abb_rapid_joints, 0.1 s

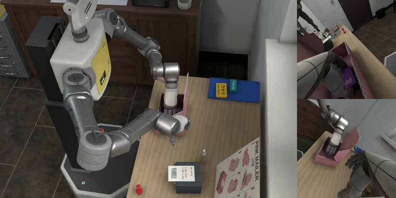R joints 89 84 -103 135 91 -28 -7, 498 -214 914, 0 0 -100, 32 95 0, 80, tips 11 3 134, 25 99 136, 7 99 135, -11 99 132. L joints 24 30 -49 130 48 -79 -9, 422 16 760, 0 0 -100, -12 99 0, 59, tips 12 -13 134, 25 -88 135, 7 -88 135, -11 -88 132. Torso joints 667. Base. Camera 631 -1152 2259, -17 63 -76, 98 18 -6
T_ROB_R: MoveAbsJ [89.3,83.5,-102.8,135.3,90.9,-27.7,-6.7], vmax, fine, tool0;
T_ROB_R: g_MoveTo 80.3;
T_ROB_R: Set_thumb [10.7,2.5,134.0];
T_ROB_R: Set_index [24.7,99.0,135.5];
T_ROB_R: Set_middle [6.5,99.0,135.1];
T_ROB_R: Set_ring [-11.2,99.2,131.6];
T_ROB_L: MoveAbsJ [23.7,30.3,-48.5,130.4,48.2,-78.6,-9.1], vmax, fine, tool0;
T_ROB_L: g_MoveTo 59.0;
T_ROB_L: Set_thumb [12.4,-13.0,133.8];
T_ROB_L: Set_index [25.1,-88.0,135.5];
T_ROB_L: Set_middle [6.7,-88.4,135.1];
T_ROB_L: Set_ring [-11.3,-88.5,131.7];
Set_torso [666.9];
Set_base [0.0,0.0,0.0];

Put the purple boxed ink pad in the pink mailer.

T_ROB_R: g_MoveTo 80.0;
T_ROB_R: Set_thumb [10.7,3.3,133.9];
T_ROB_R: Set_index [25.4,98.7,135.5];
T_ROB_R: Set_middle [6.5,99.1,135.1];
T_ROB_R: Set_ring [-11.1,99.3,131.6];
T_ROB_L: g_MoveTo 60.8;
T_ROB_L: Set_thumb [12.5,-12.1,133.7];
T_ROB_L: Set_index [25.1,-89.2,135.5];
T_ROB_L: Set_middle [6.7,-89.4,135.1];
T_ROB_L: Set_ring [-11.4,-89.5,131.7];
Set_base [-0.2,0.0,0.0];
